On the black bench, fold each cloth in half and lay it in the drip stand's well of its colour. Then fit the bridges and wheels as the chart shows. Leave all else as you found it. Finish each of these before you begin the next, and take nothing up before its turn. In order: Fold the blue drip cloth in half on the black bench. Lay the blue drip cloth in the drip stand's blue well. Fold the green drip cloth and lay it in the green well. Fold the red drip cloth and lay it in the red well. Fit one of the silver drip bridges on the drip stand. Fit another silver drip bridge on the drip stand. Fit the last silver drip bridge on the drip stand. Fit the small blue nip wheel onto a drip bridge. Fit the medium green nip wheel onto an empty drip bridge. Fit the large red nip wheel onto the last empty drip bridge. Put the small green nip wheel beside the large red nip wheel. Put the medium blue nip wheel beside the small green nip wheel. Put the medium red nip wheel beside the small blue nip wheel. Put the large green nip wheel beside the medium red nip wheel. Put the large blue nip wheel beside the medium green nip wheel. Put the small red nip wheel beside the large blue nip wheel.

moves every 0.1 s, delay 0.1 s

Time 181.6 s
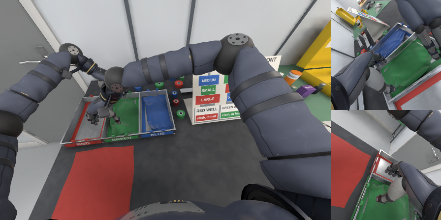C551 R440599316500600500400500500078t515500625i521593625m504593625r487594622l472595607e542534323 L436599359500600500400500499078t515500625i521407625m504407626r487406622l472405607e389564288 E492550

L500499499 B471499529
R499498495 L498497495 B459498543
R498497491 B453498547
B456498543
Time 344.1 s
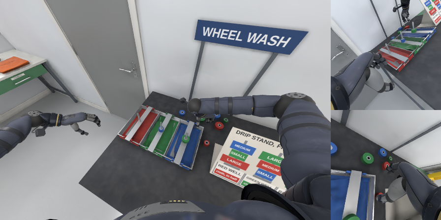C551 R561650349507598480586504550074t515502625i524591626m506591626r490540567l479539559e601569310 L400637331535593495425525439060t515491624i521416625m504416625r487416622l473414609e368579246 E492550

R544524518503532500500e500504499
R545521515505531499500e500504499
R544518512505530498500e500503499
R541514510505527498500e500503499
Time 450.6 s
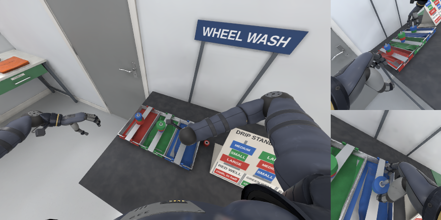C551 R531648329492599507560499580070t515504624i524589625m506590626r490540566l478540559e592570315 L400637331535593494425525439060t515491624i521416625m504416625r487416622l473414609e368579246 E492550

R500479500
R500481500
R500485500
R500490500
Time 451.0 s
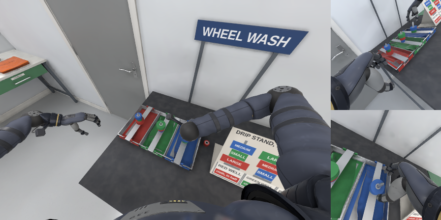C551 R531641329492599507560499580070t515504624i524589625m506590626r490540566l479539560e594566315 L400637331535593494425525439060t515491624i521416625m504416625r487416622l473414609e368579246 E492550

R500495500
R500498500
hold
hold
R505498500500499499500t500501500i500499500m500498500
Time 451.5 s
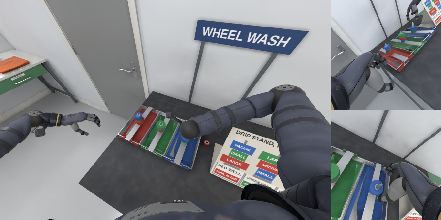C551 R531639329492599507560499580070t515504624i524589625m506590626r490540566l479539560e594565315 L400637331535593495425525439060t515491624i521416625m504416625r487416622l473414609e368579246 E492550

R511496500499498498500t500510500i500495500m500495500
R517495500498497497500e512488494
R520494499498496495500t500504500i500495500m500495500
R521495500498496494500t500503500i500495500m500495500
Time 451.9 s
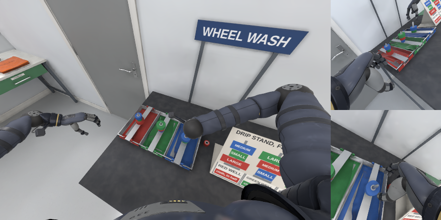C551 R537637329496600505557498582058t515512625i524585625m506585626r490540566l479539560e600561313 L400637331535593495425525439060t515491624i521416625m504416625r487416622l473414609e368579246 E492550

R521498500498496495500t500499500i500499500m500499500
R521500499499496495500t500505500i500498500m500498500r500500499l500500499
R522502499499496494500t500502500i500498500m500498500r500500501l500501500
R522505499499496495500t500503500r500501500
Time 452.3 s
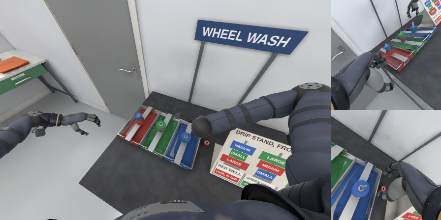C551 R546636329504600502552496585053t515514625i524582625m506582626r490540565l479539559e606559308 L400637331535593494425525439060t515491624i521416625m504416625r487416622l473414609e368579246 E492550

R522508499499496495500t500499500r500500501l500500501e513496490
R522511498499496495500e509498491
R521514499499496495500t500499500e511502490
R518516498499496495500e509509490
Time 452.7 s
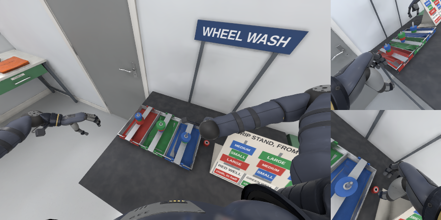C551 R556640328511599501546494589051t515514625i524580625m506580626r490540566l479539560e612558303 L400637331535593495425525439060t515491624i521416625m504416625r487416622l473414609e368579246 E492550

R516516498499496495500e507513490
R512516498500497495500e505512494
R509518498500497496500e502513496
R506520498500497497500e501515496
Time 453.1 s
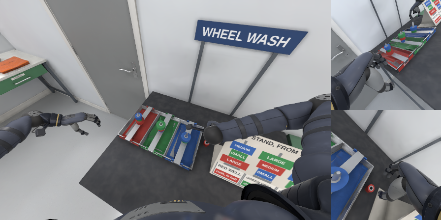C551 R563647328519598501541491591051t515514625i524580625m506580626r490540567l478539560e614564301 L400637331535593495425525439060t515491624i521416625m504416625r487416622l473414609e368579246 E492550

R505522498500498498500e499515497
R504523499500498498500
R503523499500498498500
R501521499e496514500
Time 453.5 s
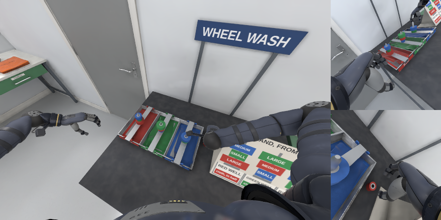C551 R565657327522597501537490592051t515514625i524580625m506580626r490540567l478539560e612570300 L400637331535593495425525439060t515491624i521416625m504416625r487416622l473414609e368579246 E492550

R500517499e499515496
R500512500e500512496
R501509500e499506499
hold
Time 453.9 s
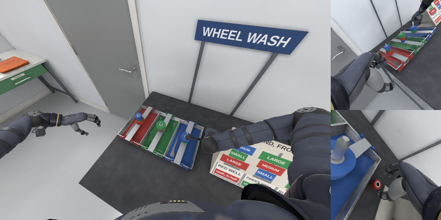C551 R565664327523597501536490593051t515514625i524580625m506580626r490540567l478539560e612575299 L400637331535593494425525439060t515491624i521416625m504416625r487416622l473414609e368579246 E492550

hold
hold
hold
R500501500
R500503500
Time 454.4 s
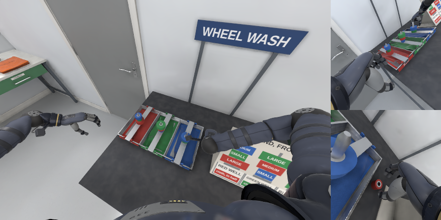C551 R565665327523597501536490593051t515514625i524580625m506580626r490540567l478539560e612575299 L400637331535593495425525439060t515491624i521416625m504416625r487416622l473414609e368579246 E492550

R500504500
R501505500
R501505500
R500505499501500500500
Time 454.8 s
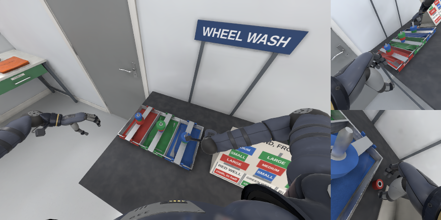C551 R566667327523597501536490593051t515514625i524580625m506580626r490540567l478539560e611576299 L400637331535593494425525439060t515491624i521416625m504416625r487416622l473414609e368579246 E492550

R500506500
R501506500
R500505500
R500505500
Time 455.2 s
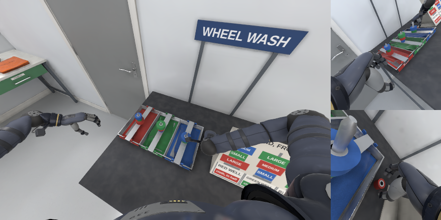C551 R566669327523597502536489592051t515514625i524580625m506580626r490540567l478539560e610578299 L400637331535593495425525439060t515491624i521416625m504416625r487416622l473414609e368579246 E492550

R500506500
R500506500
R500505500
R500505500
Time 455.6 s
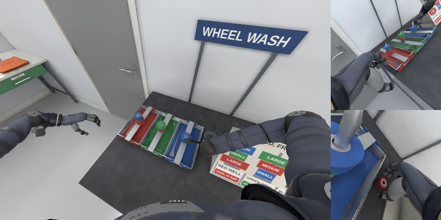C551 R566672327523597502536489593051t515514625i524580625m506580626r490540567l478539560e610579300 L400637331535593495425525439060t515491624i521416625m504416625r487416622l473414609e368579246 E492550

R500506500
R500505500
R500503500
hold
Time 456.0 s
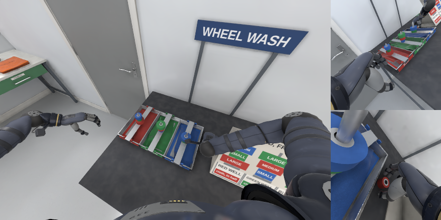C551 R566674327523597502536489593051t515514625i524580625m506580626r490540567l478539560e609580300 L400637331535593495425525439060t515491624i521416625m504416625r487416622l473414609e368579246 E492550

hold
Rt500502500i500497500m500497500
Rt500505500i500495500m500494500
Ri500495500
Rt500505500i500495500m500494500
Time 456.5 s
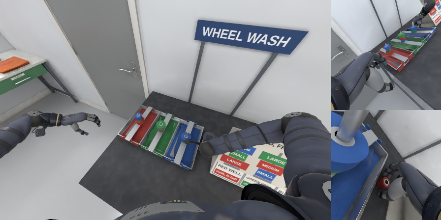C551 R566674327523597502536489593043t515517625i524576626m506575626r490540567l478539560e609580300 L400637331535593494425525439060t515491624i521416625m504416625r487416622l473414609e368579246 E492550

Rt500504500i500495500m500494500
Rt500504500i500494500m500494500
Rt500504500i500494500m500494500
Rt500505500i500494500m500494500
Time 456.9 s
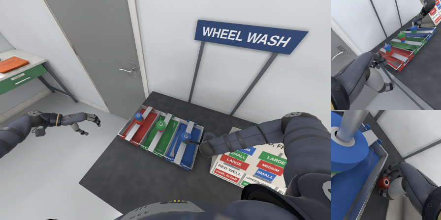C551 R566674327523597502536489593032t515522625i524569626m506569626r490540567l478539560e609580300 L400637331535593495425525439060t515491624i521416625m504416625r487416622l473414609e368579246 E492550

Rt500505500i500494500m500494500
Rt500501500i500494500m500499500
Rt500505499i499498499m500497498r500500499l500500499
Rt501510497i499496498m500495497r500500497l501500497
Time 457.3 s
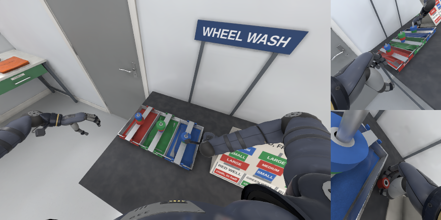C551 R566674327523597502536489593029t515522625i524566626m506566626r490540567l478539560e609580300 L400637331535593495425525439060t515491624i521416625m504416625r487416622l473414609e368579246 E492550

Rt501512498
Rt501510498r500500497
Rr500500497l501500497
Rr500500497
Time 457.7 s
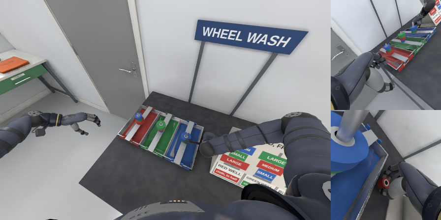C551 R566674327523597502536489593027t515524625i524566625m506566625r490540563l479539557e609580300 L400637331535593494425525439060t515491624i521416625m504416625r487416622l473414609e368579246 E492550

Rr500500497
Rr500500497l500500498
hold
Rr500501497l500500498
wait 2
R500495500m500496499r499501499l500501499
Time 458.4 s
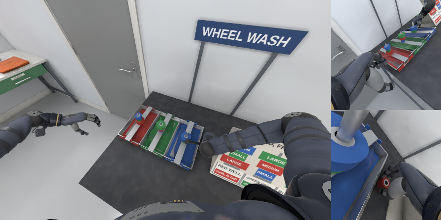C551 R566674327523597502536489593027t515524625i524566625m506566625r491540558l479539553e609580300 L400637331535593495425525439060t515491624i521416625m504416625r487416622l473414609e368579246 E492550

R500489500e502493501
R500480500e504488501
R499474500r500501499l500501499
R499472500
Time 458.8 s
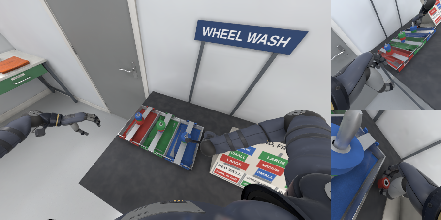C551 R565668327523597502536489593027t515524624i524566625m506566625r490541557l479540552e611576299 L400637331535593494425525439060t515491624i521416625m504416625r487416622l473414609e368579246 E492550

R498471501
R495472501r500502499l500501499
R491472501e500488504
R488473501
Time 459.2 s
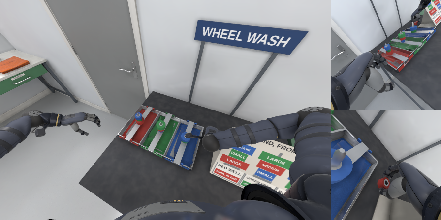C551 R564657327523597502536489593027t515524624i524566625m506566625r490542556l478541551e614572298 L400637331535593495425525439060t515491624i521416625m504416625r487416622l473414609e368579246 E492550

R485475502
R483477502
R481479502
R478481501499500500500
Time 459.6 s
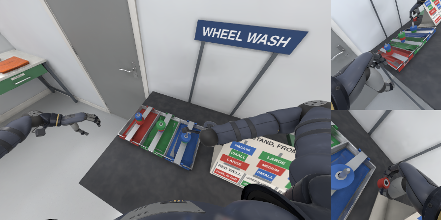C551 R557645328523597502536489593027t515524624i524566625m506566625r490543556l478542551e610568303 L400637331535593494425525439060t515491624i521416625m504416625r487416622l473414609e368579246 E492550

R476482502e481497517
R474485502e477499518
R473489502e475500518
R472493501
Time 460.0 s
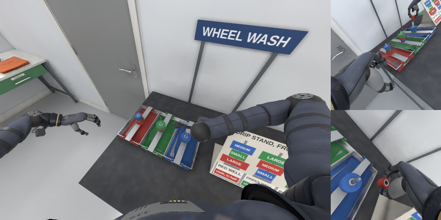C551 R546638329523597502536490593027t515524624i524566625m506566625r490543556l478542551e601568311 L400637331535593494425525439060t515491624i521416625m504416625r487416622l473414609e368579246 E492550

R471496501
R474499500
R478501501e476501512
R484504500e479495511
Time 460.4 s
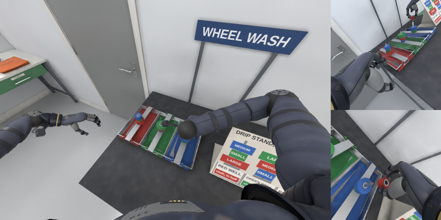C551 R534636329523597501537490593027t515524624i524566625m506566625r490543556l478542551e590570317 L400637331535593495425525439060t515491624i521416625m504416625r487416622l473414609e368579246 E492550

R490506501501500500500e485498507
R496505501e492500503
R499502500
hold
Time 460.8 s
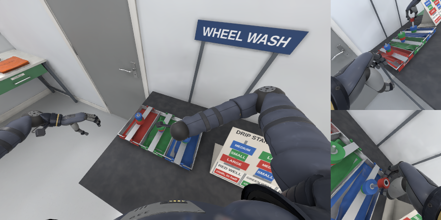C551 R531638330523597502537489592027t515524624i524566625m506566625r490543556l478542551e586569318 L400637331535593494425525439060t515491624i521416625m504416625r487416622l473414609e368579246 E492550

hold
hold
R500501500
R501502500
R501502500
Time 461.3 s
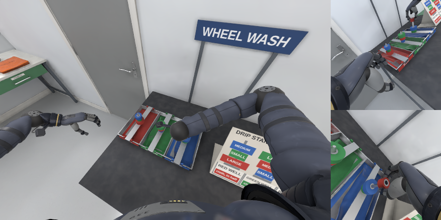C551 R530638329523597502536489592027t515524624i524566625m506566625r490543556l478542551e585569319 L400637331535593495425525439060t515491624i521416625m504416625r487416622l473414609e368579246 E492550

R501503499
R500504499
R500503500
R500503500
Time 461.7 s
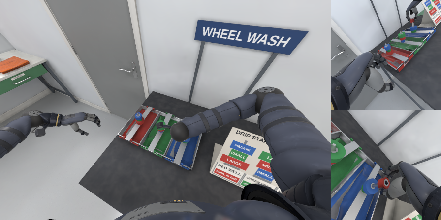C551 R531640329523597502536489592027t515524624i524566625m506566625r490543556l478542551e585570318 L400637331535593495425525439060t515491624i521416625m504416625r487416622l473414609e368579246 E492550

R500504500
R500504500
R500504500
R500504500
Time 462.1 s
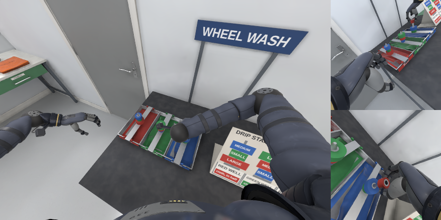C551 R531642329523597502536489593027t515524624i524566625m506566625r490543556l478542551e585571318 L400637331535593495425525439060t515491624i521416625m504416625r487416622l473414609e368579246 E492550

R500504500
R500505500
R500505500
R500505499
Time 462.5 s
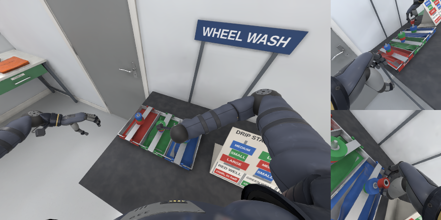C551 R531644329523597502536489592027t515524624i524566625m506566625r490543556l478542551e585572318 L400637331535593495425525439060t515491624i521416625m504416625r487416622l473414609e368579246 E492550

R500506500
R500506500
R500505500
R500505500
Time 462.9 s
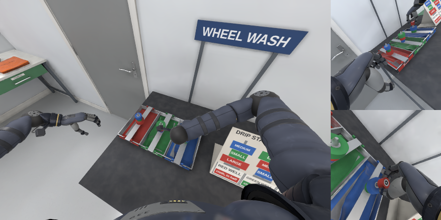C551 R531646329523597502536489592027t515524624i524566625m506566625r490543556l478542551e584574318 L400637331535593495425525439060t515491624i521416625m504416625r487416622l473414609e368579246 E492550

R500506500
R500506499
R500506500e497500501
R500506500
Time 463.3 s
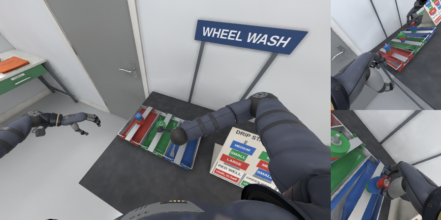C551 R531649329523597502536489592027t515524624i524566625m506566626r490543556l478542551e584575318 L400637331535593495425525439060t515491624i521416625m504416625r487416622l473414609e368579246 E492550

R500505500
hold
R500501500
hold
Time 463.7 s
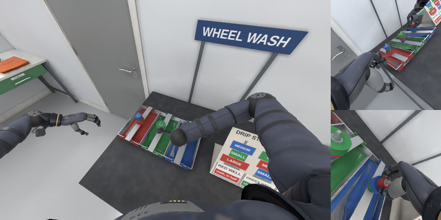C551 R531651329523597502537489592027t515524624i524566625m506566625r490543556l478542551e583575318 L400637331535593495425525439060t515491624i521416625m504416625r487416622l473414609e368579246 E492550

hold
Rt500508498i499497499m500496499
Rt500503500i500499500m500498500
Rt500499500i500501500m500501500
Rt500498500i500502500m500502500
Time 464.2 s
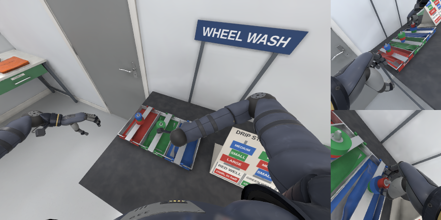C551 R531651329523597502536489592028t515523625i524567625m506567626r490543556l478542551e583575318 L400637331535593494425525439060t515491624i521416625m504416625r487416622l473414609e368579246 E492550

Rt500497500i500503500m500503500
Rt500496500i500504500m500504500
Rt500491500i500510500m500511500r500498504l500499503
Rt500484499i500518500m500518499
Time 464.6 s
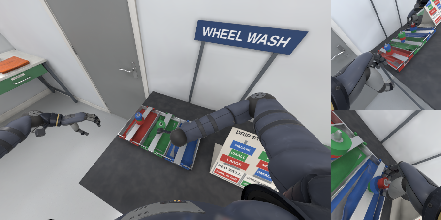C551 R531651329523597502536489592036t515520625i524571625m506570626r490543556l478542551e583575318 L400637331535593494425525439060t515491624i521416625m504416625r487416622l473414609e368579246 E492550

Rt500478500i500524500m500524500r500498507l501498506
Rt500475499i500526499m500526499r500500504l501499503
Ri500520499m500520500r500500504l501498504
Rt500490498l501499503
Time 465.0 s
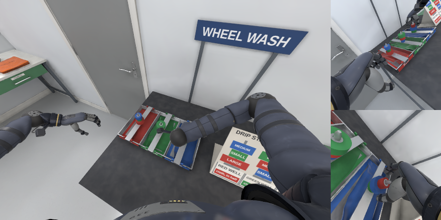C551 R531651329523597502536489592090t515494625i524599625m506599626r490541562l478540556e583575318 L400637331535593495425525439060t515491624i521416625m504416625r487416622l473414609e368579246 E492550

Rr500500502
Rr500500502
Rl500500501
Rr500499501
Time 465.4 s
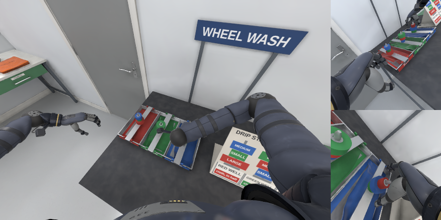C551 R531651329523597502536489592096t515488623i524606624m506606626r490540566l479539559e583575318 L400637331535593495425525439060t515491624i521416625m504416625r487416622l473414609e368579246 E492550

Rr500499501
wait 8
R500495500
R500490500
R500483500
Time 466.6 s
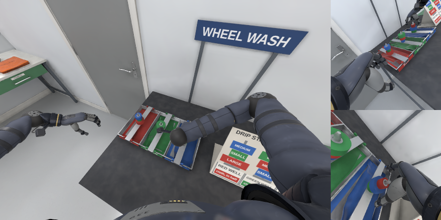C551 R531649329523597502536489593096t515488623i524606624m506606626r490540566l479539559e584574318 L400637331535593494425525439060t515491624i521416625m504416625r487416622l473414609e368579246 E492550

R500478500
R501476500
R501476501500499501500e507485501
R502477503499498504500e514483498
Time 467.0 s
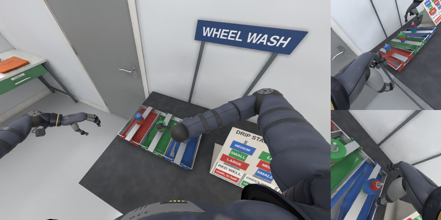C551 R531639330522597502536489593096t515488623i524606624m506606626r490540566l479539559e586569318 L400637331535593494425525439060t515491624i521416625m504416625r487416622l473414609e368579246 E492550

R505477507499497506500e521481494
R507478510499497507500
R508479512499497506500
R509481513499497505500
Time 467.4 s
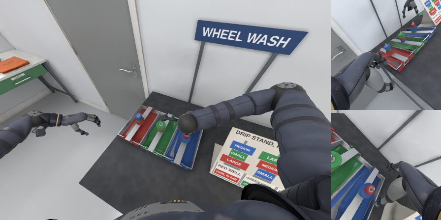C551 R533629334513599502533494594096t515488623i524606624m506606626r490540566l479539559e596562315 L400638331535593495425525439060t515491624i521416625m504416625r487416622l473414609e368579246 E492550

R508482514499498504500
R508482514500498503500
R508483515500498503500
R509483516500498503500
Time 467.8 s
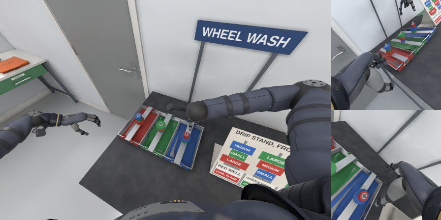C551 R536621340508600501530497595096t515488623i524606624m506606626r490540566l479539559e604557310 L400638331536593494425525439060t515491624i521416625m504416625r487416622l473414609e368579246 E492550

R510484516499499503500
R510485518499499503500e512488491
R510486518500498503500
R510487517500498502500
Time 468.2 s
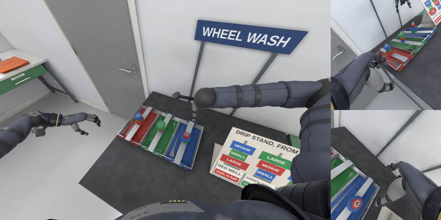C551 R540614348503600500527499596096t515488623i524606624m506606626r490540566l479539559e610552305 L400637331535593494425525439060t515491624i521416625m504416625r487416622l473414609e368579246 E492550

R509489516500499502500
R507493513500499502500
R505495509
R503497505500500501500
